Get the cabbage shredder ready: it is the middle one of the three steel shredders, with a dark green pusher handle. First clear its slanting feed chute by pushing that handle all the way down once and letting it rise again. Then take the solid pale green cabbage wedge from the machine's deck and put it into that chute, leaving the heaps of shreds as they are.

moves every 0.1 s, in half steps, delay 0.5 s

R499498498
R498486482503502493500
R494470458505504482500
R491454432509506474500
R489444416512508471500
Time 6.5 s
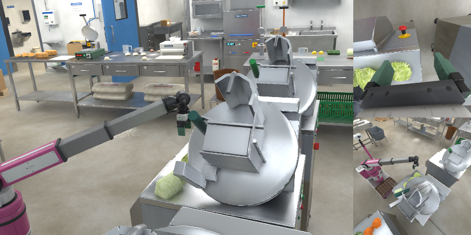C520 R498686690501600500535500594094e474645686

R488436407513508469500
R487436405513508472500
R488438402511508476500
R489438404510508479500
R489438404511508483500
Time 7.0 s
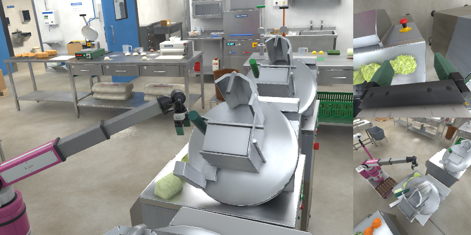C520 R497678678516599505538489592094e465639673

R488438402510506486488
R489438401510506486500
R489438401510508486474
R491440403509508489500
R491442403511506491460
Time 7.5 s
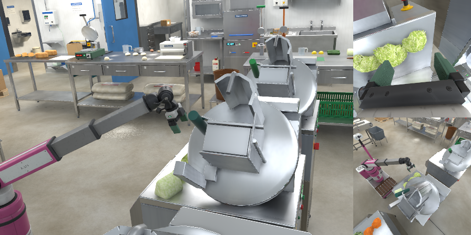C520 R494664657536593512540473588094e454630653

R489440401511506491500
R489438401509506492485
R492440402509508492500
R492440402509508492487
R491442400510506493500
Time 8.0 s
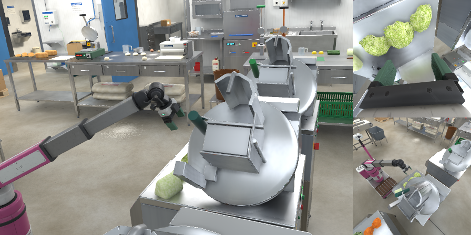C520 R491649632546587518541461582067e446619628

R494442401510506493486
R494442401510506493500
R495442402510506493487
R496442400510506493500
R500444399510506493500
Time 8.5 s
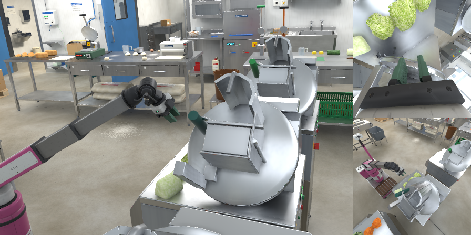C520 R488632604554581523542450576026e440605598

R502446398508506494500
R504446398508506494500
R506446397510506493500
R509448398510506493500
R516452398510506493500
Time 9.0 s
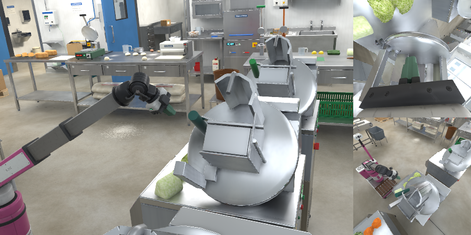C520 R487619581560576526543442569000e438596578

R522454399510506493500
R529460399510506493500
R537466403510506493500
R542476412508504494500
R539482426507502496500
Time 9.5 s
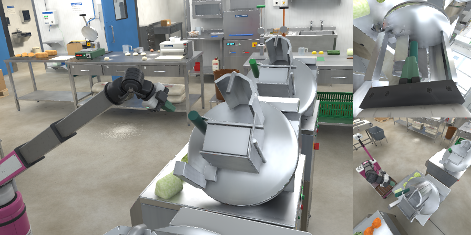C520 R488605555565570529543434562000e437586553

R529490450505502497500
R514496478
hold
hold
hold
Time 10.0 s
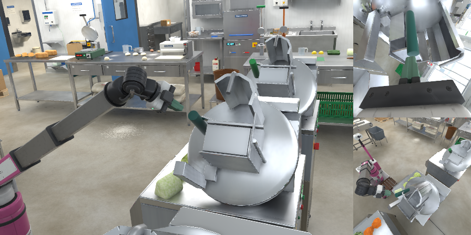C520 R496597530570564532542427554000e443579528

R500498500
hold
R500496500
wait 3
R523512506
R547526512
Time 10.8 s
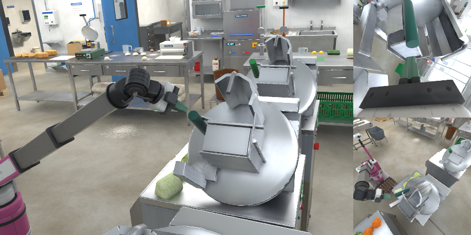C520 R499596526571562533541426552000e446579521

R556536523
R544536531
R532542541
R526548550
R528558563
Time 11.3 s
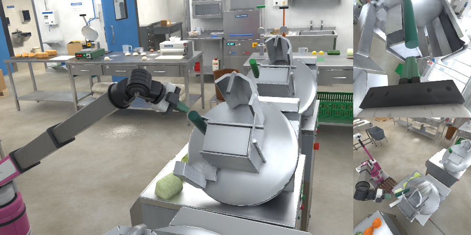C520 R502598527571562533541426552000e447580522

R530564571
R531568575
R532572577
R531570575
R530568574
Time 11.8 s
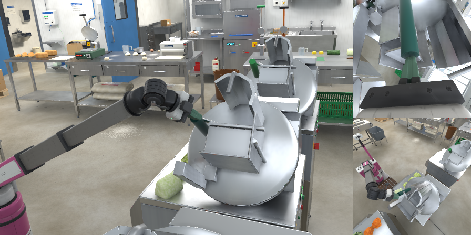C520 R511609536571562533541426552000e457589529

R527562566
R524554558
R518542545
R514532536
R509522525
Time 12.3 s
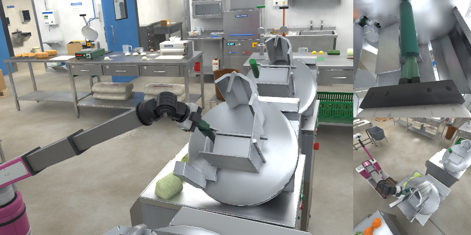C520 R520627555571562533541425552000e464608549

R507516517
hold
hold
R493484486
R483460461
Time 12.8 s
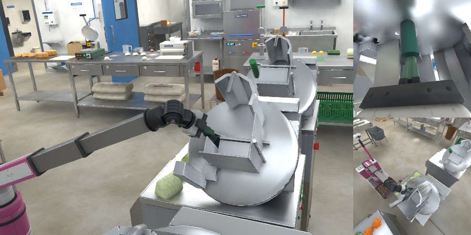C520 R524636565571562533541425552000e468616557

R472438437
R470432429
R467424421
R467422421
R468422420
R468424423
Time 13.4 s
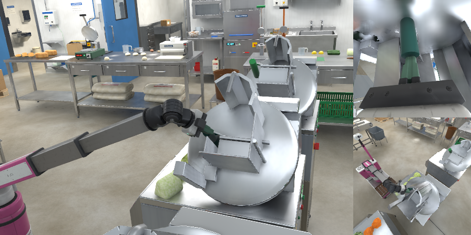C520 R522631560571562533541425552000e465610551

R470430429
R472440440498500501500
R467448447497498499500
R460460457494492499500
R450484471490484499500
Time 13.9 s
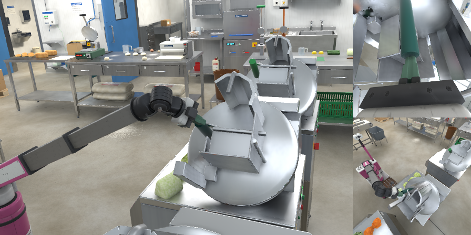C520 R514614542571562533541426552000e460596536

R447506485484476498500
R452528503481470496500
R456542513481466496538
R460552519479466497500
R464558522479466497540
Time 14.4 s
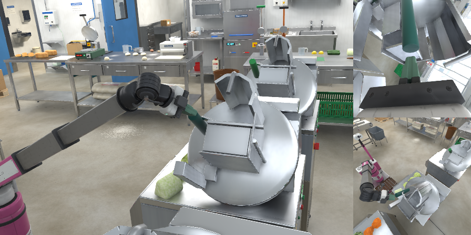C520 R505600527570563533540427555000e452582522

R468562528477466498538
R469564530477466498540
R472564530479466497529
R472566530479466497500
R475568531479468497500
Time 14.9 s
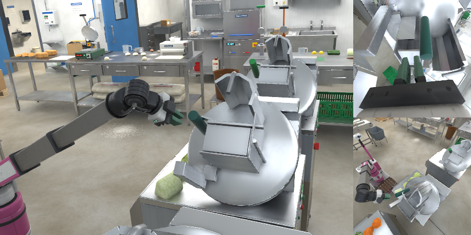C520 R493608527562567540521436574027e444587520

R474568534477468498500
R476570533477466498500
R476570533477466498500
R478570532479466497500
R477570534479466497500
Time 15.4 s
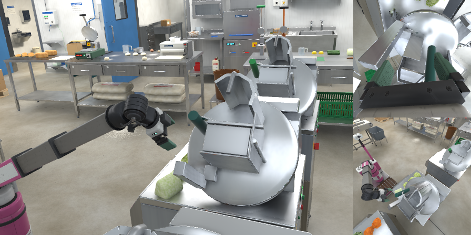C520 R485625535551574543495452588094e441600525

R477572534477468498500
R477570534477468498500
R478572532477466498500
R479572531479466497500
R479568531480468499500
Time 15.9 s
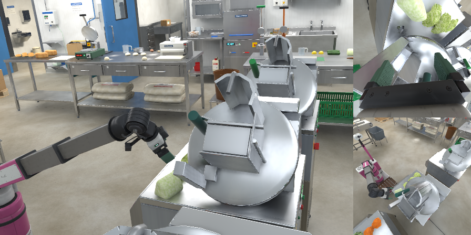C520 R479643543540582541467471590094e440614535

R479564531480470499500
R483556526482474498500
R487546521486480497500
R493524512493488500500
hold
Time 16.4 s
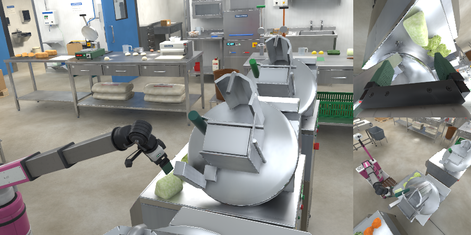C520 R474662552530589535441489580094e438629546

R500498500
hold
R502502503
R510518515
R518538527
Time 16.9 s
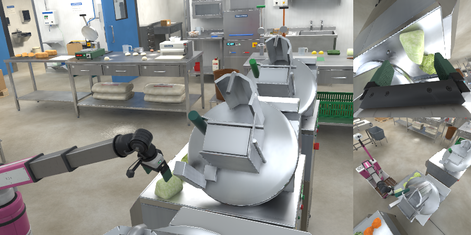C520 R470676558525593528426500567094e436639554

R526550536500498500500
R529554536
R530552535
R528548532
R524538525
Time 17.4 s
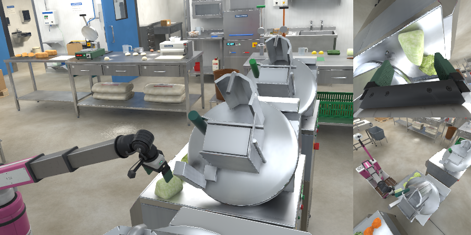C520 R471678560525593528426500567094e437641555

R518528519
R509516511
hold
R500498500
hold
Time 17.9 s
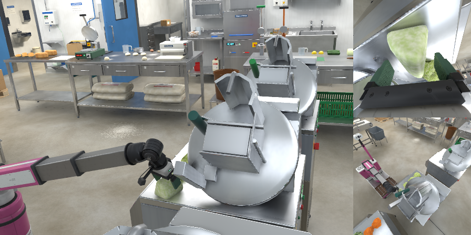C520 R478692568524593528425499566094e444653563

R500498500500500500460
R500498500500500500460
R500498500500500500460
R500498500500500500460
R500498500500500500490
R500498500500500500490
R497496499500500500490
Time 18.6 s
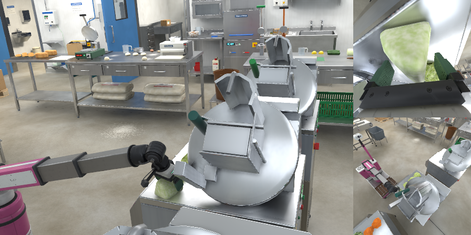C520 R480695570524593528425500566094e446657566

R488482503
R479464509
R469444516502504499500
R467428519506508498500
R469408526512514497500
R478400529517522496500
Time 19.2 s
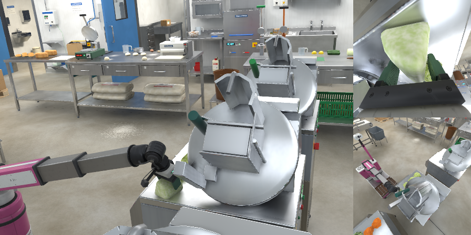C520 R480694570525593528425500566067e445656566

R490402528520526494500
R499412524523528492500
R509420521523530492500
R515426519523532492500
R521432517522532493500
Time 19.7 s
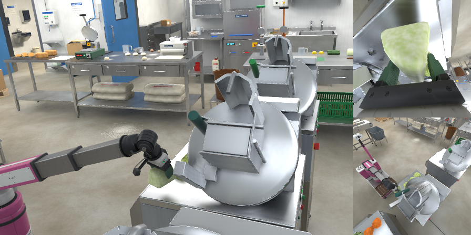C520 R473680575528591530429498570067e438644569

R523436516522530493500
R526438514521530491500
R528440513521532491500
R531442511521532491500
R533444509521532491500
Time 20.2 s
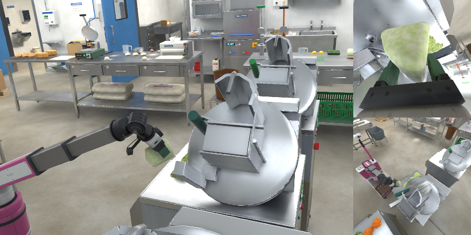C520 R473658581542582538449487585067e431628571

R536446507521532491500
R539448508519534492500
R542450506518534491500
R545450503515534490500
R549452501513534491500
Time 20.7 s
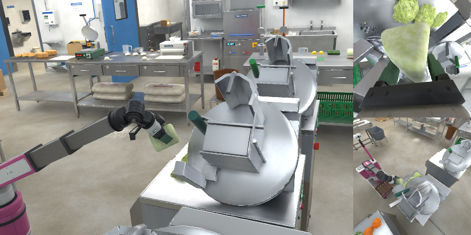C520 R480643585559571538472473592067e430620574

R551456497511534491500
R548462497509530492500
R541468497504524492500
R525480498502514496500
R508492497
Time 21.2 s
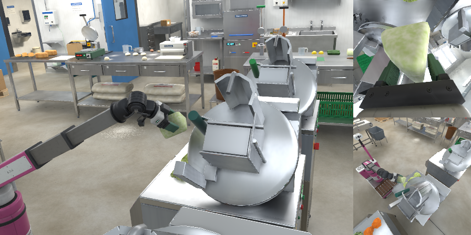C520 R490630587574560529497459591067e433613580

hold
hold
hold
hold
hold
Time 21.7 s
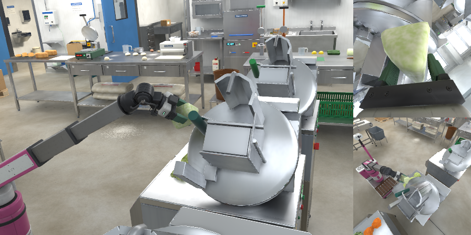C520 R501622586583554514515453587067e440608586

R499498498
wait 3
R520488494499510496500
R542480491498520494500
R564478484493526493500
R573480480487528492500
R579488474480526492500
R578494470473522492500
R574504467467516493500
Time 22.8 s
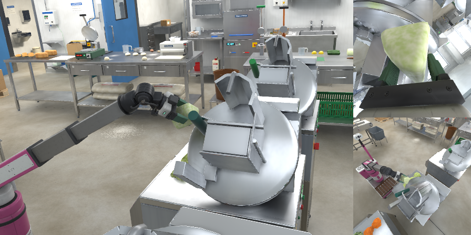C520 R502621585584553512517453587067e440608586

R569510466463510496500
R562512466463506498500
R556514465461504499500
R548514468462504501500
R542512472463502503500
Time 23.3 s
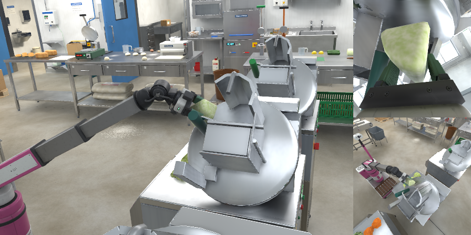C520 R521618580587547486533463587067e457607592

R535510477463500506500
R531512477462500508500
R526514478464502512500
R522516478467504515500
R519520478469506518500
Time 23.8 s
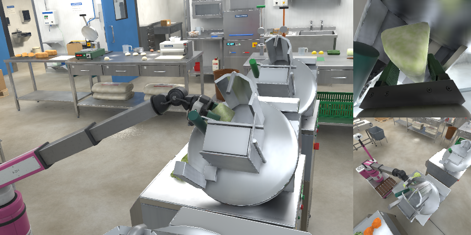C520 R537622571586538467538493592067e472614593

R517522474471508522500
R516526473476510526500
R513530472480514528500
R509534470484516530500
R508538468489518531500
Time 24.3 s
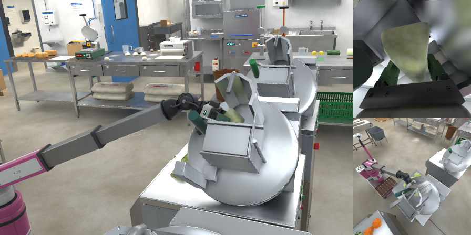C520 R544626566583533455538526589067e481620593

R504542466495518532500
R499544467498518533500
R497544466499518532500
R496542469503518529500
R496536472503516527500
